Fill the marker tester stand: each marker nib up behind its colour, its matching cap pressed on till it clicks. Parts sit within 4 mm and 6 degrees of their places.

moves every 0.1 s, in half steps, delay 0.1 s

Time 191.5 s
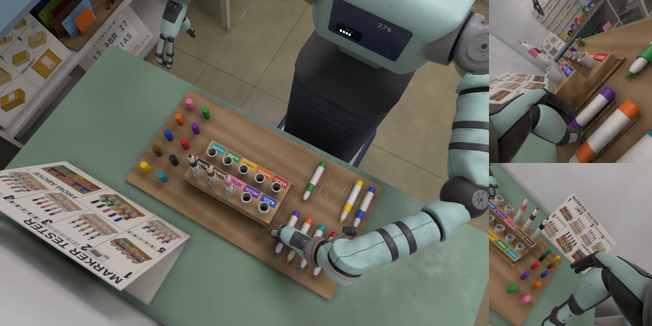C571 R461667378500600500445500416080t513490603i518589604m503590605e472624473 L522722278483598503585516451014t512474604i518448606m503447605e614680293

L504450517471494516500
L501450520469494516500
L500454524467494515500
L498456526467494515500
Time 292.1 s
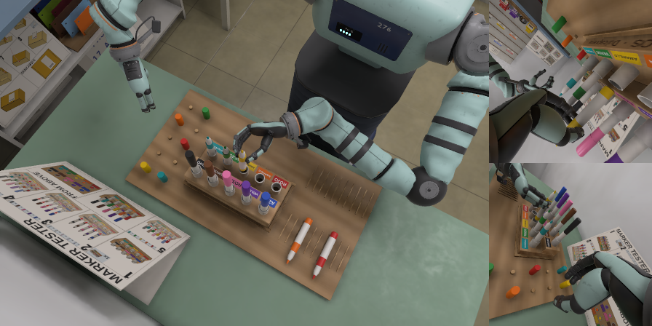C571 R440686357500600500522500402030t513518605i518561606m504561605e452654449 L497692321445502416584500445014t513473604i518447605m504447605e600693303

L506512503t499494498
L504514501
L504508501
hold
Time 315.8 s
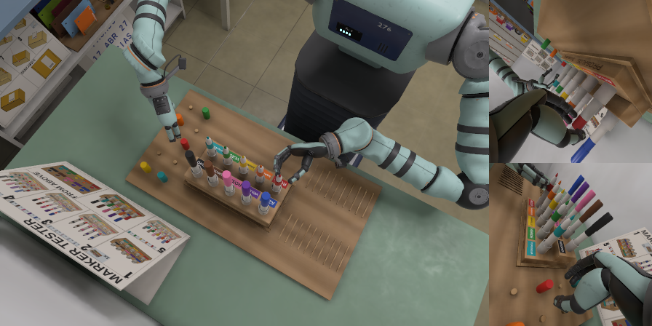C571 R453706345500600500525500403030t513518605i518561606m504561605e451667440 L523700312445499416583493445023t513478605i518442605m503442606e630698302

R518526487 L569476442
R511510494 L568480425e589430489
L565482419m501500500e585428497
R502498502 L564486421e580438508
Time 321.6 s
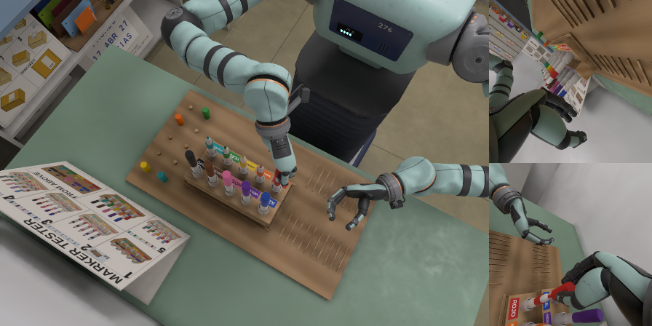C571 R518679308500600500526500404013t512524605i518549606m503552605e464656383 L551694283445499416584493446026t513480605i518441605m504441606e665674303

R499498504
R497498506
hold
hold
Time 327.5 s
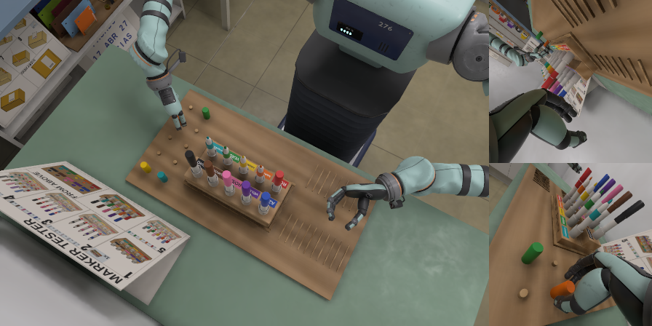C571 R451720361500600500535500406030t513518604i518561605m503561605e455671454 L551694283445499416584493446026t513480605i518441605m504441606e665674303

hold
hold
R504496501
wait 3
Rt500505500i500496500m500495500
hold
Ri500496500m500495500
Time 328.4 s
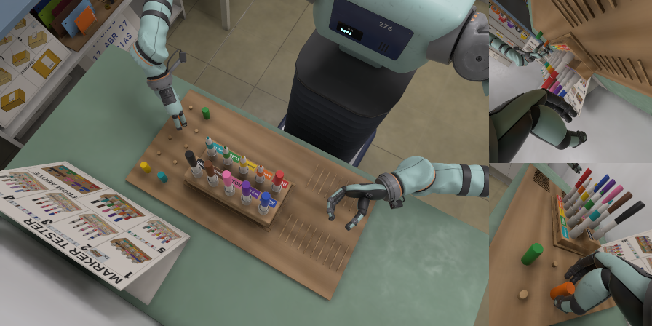C571 R452720361500600500535500406029t513518604i518560605m503560605e455670454 L551694283445499416584493446026t513480605i518441605m504441606e665674303

Rt500504500i500496500m500494500
Ri500496500m500495500
Rt500503500i500496500m500494500
Rt500503500i500496500m500494499
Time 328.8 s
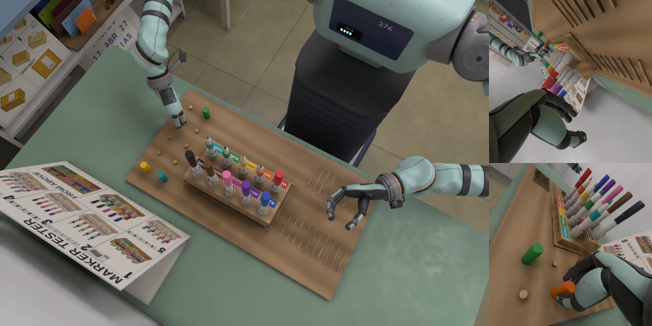C571 R452720361500600500535500406017t513524604i518555605m503553606e455670454 L551694283445499416584493446026t513480605i518441605m504441606e665674303

Rt500499500i500496500m500500499
Ri500496500
Rt500499500i500495500
Rt500502500i499500500
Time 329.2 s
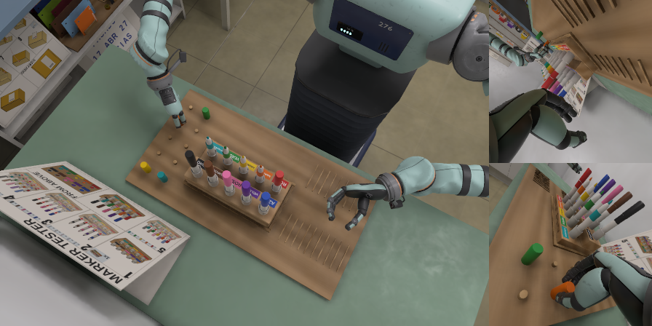C571 R452720361500600500535500406015t513523605i518550605m503551605e455670454 L551694283445499416584493446026t513480605i518441605m504441606e665674303

Rt500507499i499498499m500498500
R502492500i500499499
R504484503t500505499i500498499
R514470504i500497499m500497499
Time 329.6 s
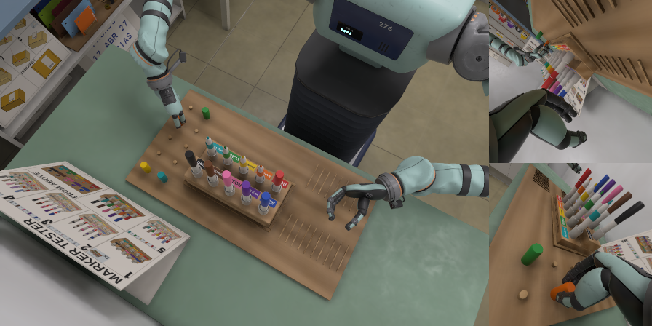C571 R452720361500600500535500406013t513524605i518550605m503551605e455670454 L551694283445499416584493446026t513480605i518441605m504441606e665674303

R527452506
R544440501500502500500t501505499i500496499
R559434487t501506498
R567436474500502498500t501507498m501497499
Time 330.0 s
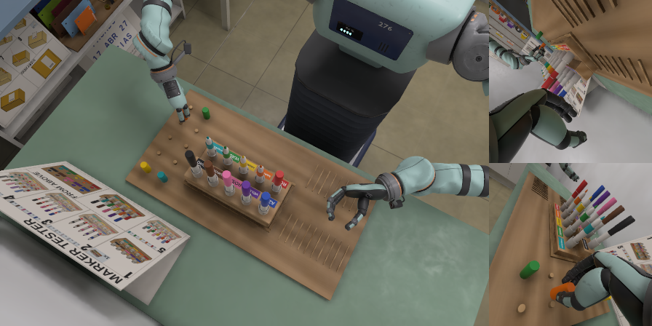C571 R457711361499600500534500406013t513524605i518549605m503551605e454663455 L551694283445498416584493446026t513480605i518441605m504441606e665674303

R570440462500504498500t500508498
R570444454t500507499i499496499
R569446448500502500500m500496499
R569448444
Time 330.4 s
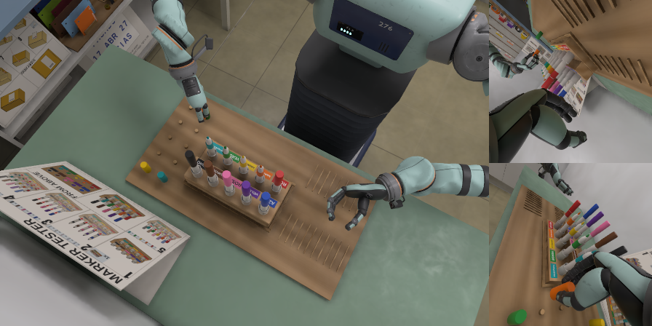C571 R472698353500600500532501405012t513525604i518549605m504551605e452660446 L551694283445499416584493446026t513480605i518441605m504441606e665674303

R567452441498502500500
R566454439498504500500
R566456437
R564460435498502498500
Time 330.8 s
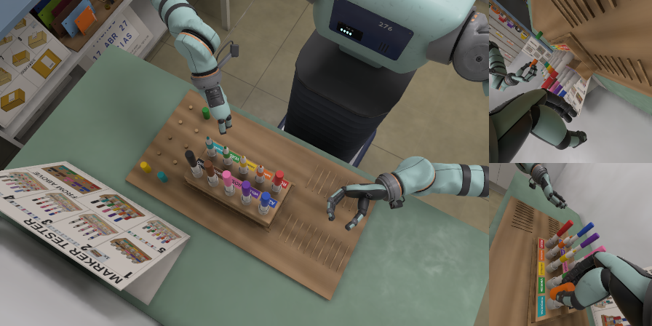C571 R487688340499600501530501405012t513524605i517549605m503550606e450660427 L551694283445499416584493446026t513480605i518441605m504441606e665674303

R563464433e518498395
R559470430498504500500e525496399
R555476429e530494407
R545482440498502500500
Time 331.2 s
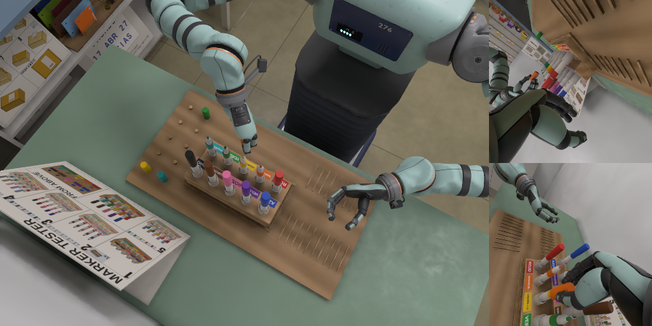C571 R501681325500600501528501404012t513524605i517549605m503550606e453659404 L551694283445499416584493446026t513480605i518441605m504441606e665674303

R531492458
R515494478
R505496495
R500498502
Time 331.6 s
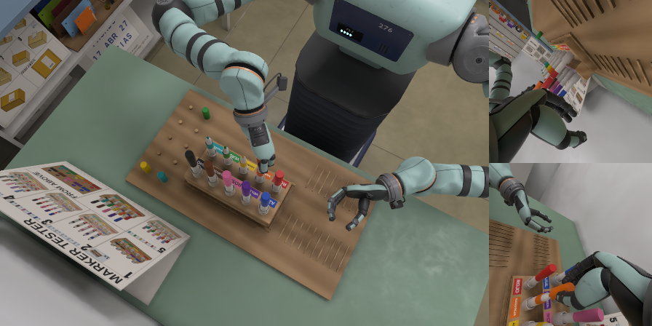C571 R508678314500600501527501404012t513524605i517549605m503550606e458657392 L551694283445499416584493446026t513480605i518441605m504441606e665674303

hold
hold
hold
hold
R497498504
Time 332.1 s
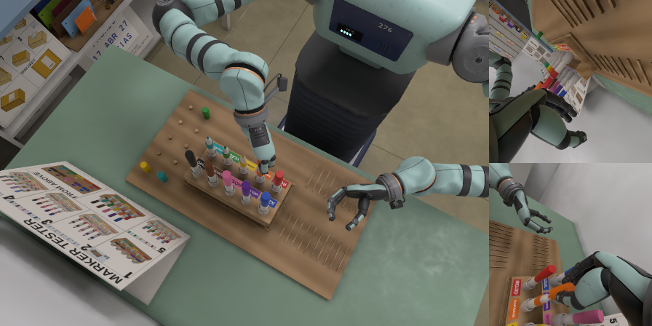C571 R508678314500600500527500404012t513524605i517549605m503550606e458657392 L551694283445499416584493446026t513480605i518441605m504441606e665674303

hold
hold
hold
R503502505495500505500
R503506505492500511500
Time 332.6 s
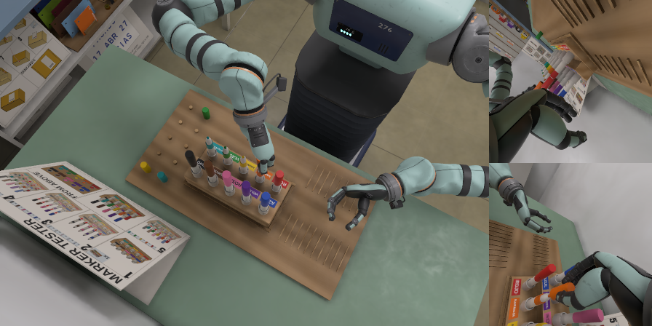C571 R508679314500600500527500404012t513524605i517549605m503550606e458657392 L551694283445499416584493446026t513480605i518441605m504441606e665674303

R503512505495500509500
R502516502
R500524502
R500532502
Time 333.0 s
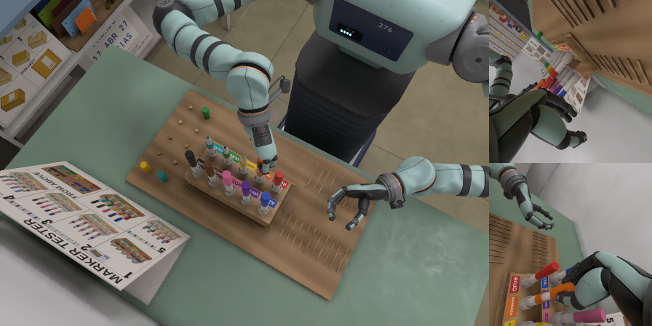C571 R508682314494600496527498404012t513524605i517549605m503550606e458659393 L551694283445499416584493445026t513480605i518441605m504441606e665674303

R500530502
R502520502
R501508504
hold
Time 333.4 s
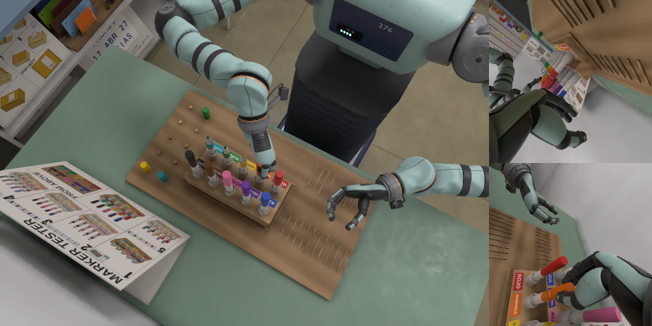C571 R508688314495600497527498404012t513524605i517549605m503550606e458663393 L551694283445499416584493445026t513480605i518441605m504441606e665674303

R500498502
Rt499507498i500497499m500496498
Rt499505498i500498499m500497498
Rt500502500i500499500m500499500
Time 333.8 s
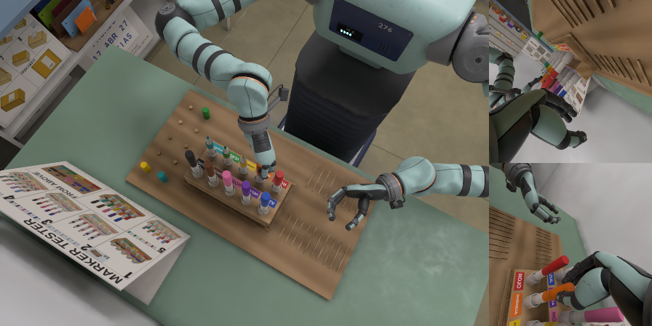C571 R508689314494600496527498404012t513524605i517549605m503550605e458664394 L551694283445499416584493446026t513480605i518441605m504441606e665674303

R501500504t501500500i500501500m500501500
Rt501499500i500501500m500502500
R500496502t500498500i500502500m500502500
R500488502t500497500i500503500m500503500
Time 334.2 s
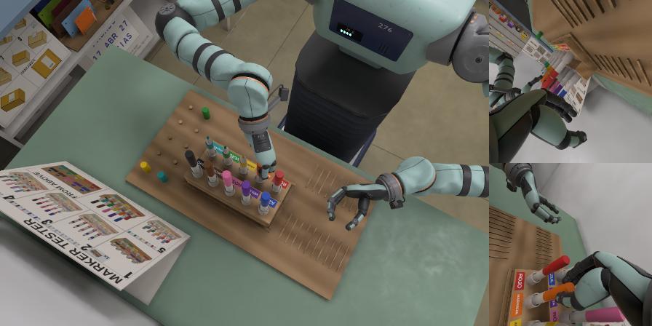C571 R508689315494600496527498404015t513523605i518550605m503552605e458664394 L551694283445499416584493445026t513480605i518441605m504441606e665674303

R497478504t500495500i500507500m500506500
R489460508500502500500t500495500i500509500m500508500
R473444516t500497500
R451442529500504498500
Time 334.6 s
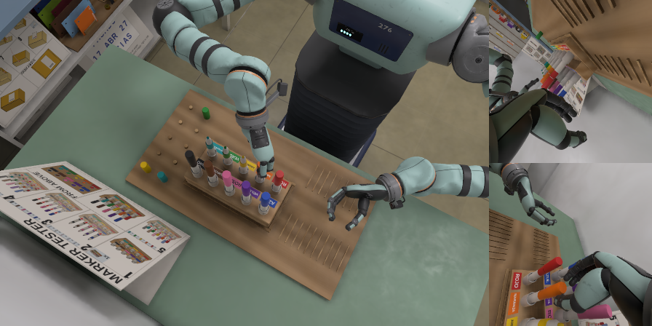C571 R506683315494600497526498404027t513518605i518558605m503559606e458661394 L551694283445499416584493445026t513480605i518441605m504441606e665674303

R429448540500506498500
R415462544500506498500e476488565
R406476545502506498500e480498568
R403490542502506498500t500501500
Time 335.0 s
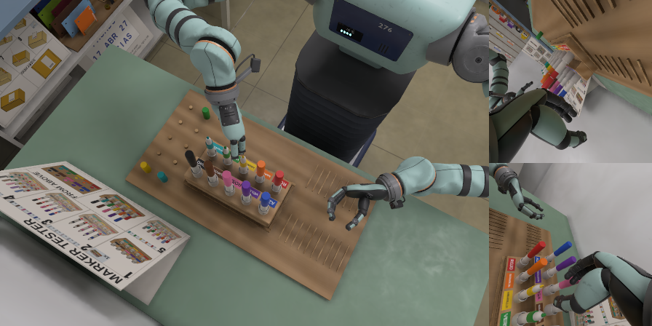C571 R490674323496600497523498403030t513517605i518560605m503561606e453655406 L551694283445498416584493445026t513480605i518441605m504441606e665674303

R399500538502506498500
R400512534502506498500
R401524528502508500500
R404536520502508500500
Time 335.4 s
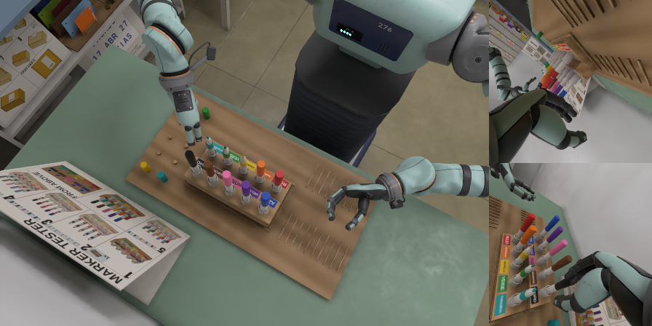C571 R468675331498600498518499402029t513518605i518560605m503561606e450655421 L551694283445499416584493445026t513480605i518441605m504441606e665674303

R409546513500506500500
R417556504500506500500
R422564496502506498500
R429574489502506500500
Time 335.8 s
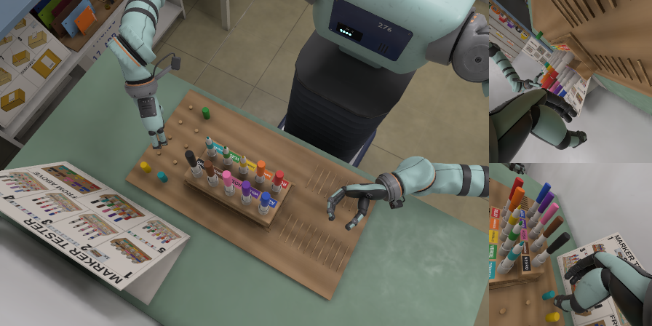C571 R448687333499600499513499401029t513518605i518560605m503561606e449660426 L551694283445499416584493445026t513480605i518441605m504441606e665674303

R438580481500508500500
R449582476500508500500
R457576475500506500500
R473558480500504502500
